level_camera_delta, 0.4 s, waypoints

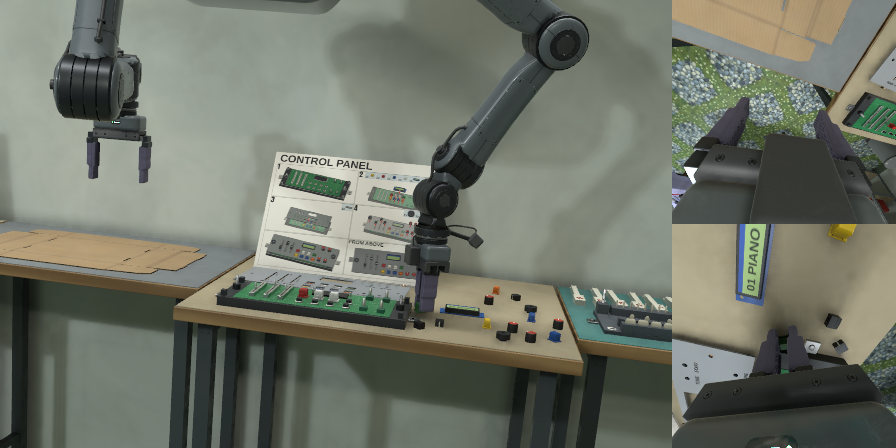R 203 377 1418, 0 100 0, 24 0 -97, 15. L -433 186 1533, 0 100 0, 100 0 -7, 94. Base. Camera 401, 1 16 99, 100 -8 0

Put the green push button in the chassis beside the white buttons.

R489459498500454500485 L500500500 B500500500
